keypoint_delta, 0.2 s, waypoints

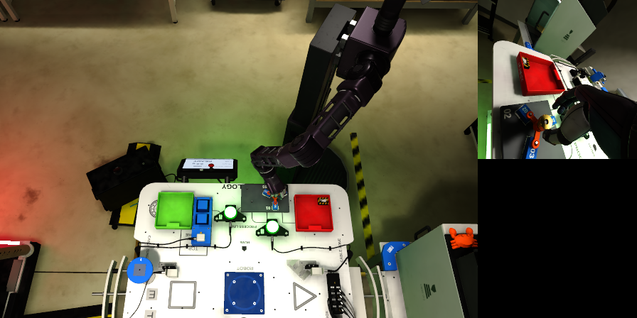R 160 1433 585, 0 100 -3, 64 -2 -77, 36, tips 13 14 105, 20 64 106, 5 63 105, -8 33 56, -18 33 50. Base. Camera 1523, 0 89 46, 100 0 0

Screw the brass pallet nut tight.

R499500498492499479514500528t500503500i500497500m500498500r500500500l500500500 B500500500
